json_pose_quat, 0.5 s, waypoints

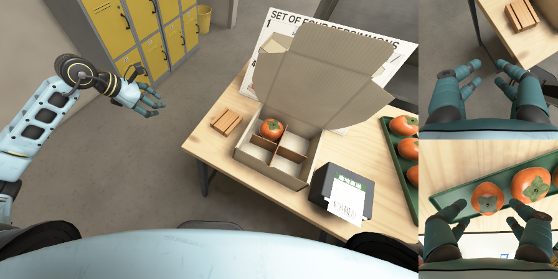R 302 -641 90, 3 -2 -100, 87 -49 3, 69, tips 19 -43 131, 19 42 131, -19 43 132, -19 -43 131. L 499 189 106, 30 -54 -79, -87 -49 0, 23, tips 19 20 131, 19 -19 131, -19 -20 131, -19 20 131. Base. Camera 120 1 526, 51 2 -86, 3 -100 0
{"right": {"position": [0.302, -0.641, 0.090], "rotation": [0.014, 0.864, 0.503, 0.007], "gripper": 0.069, "thumb": [0.019, -0.043, 0.131], "index": [0.019, 0.042, 0.131], "middle": [-0.019, 0.043, 0.132], "ring": [-0.019, -0.043, 0.131]}, "left": {"position": [0.499, 0.189, 0.106], "rotation": [0.164, 0.817, -0.476, 0.281], "gripper": 0.023, "thumb": [0.019, 0.020, 0.131], "index": [0.019, -0.019, 0.131], "middle": [-0.019, -0.020, 0.131], "ring": [-0.019, 0.020, 0.131]}, "base": [0.000, 0.000, 0.000]}

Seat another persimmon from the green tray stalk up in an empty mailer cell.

{"right": {"position": [0.301, -0.642, 0.041], "gripper": 0.070, "index": [0.019, 0.043, 0.131]}, "left": {"gripper": 0.024, "index": [0.019, -0.020, 0.131]}}
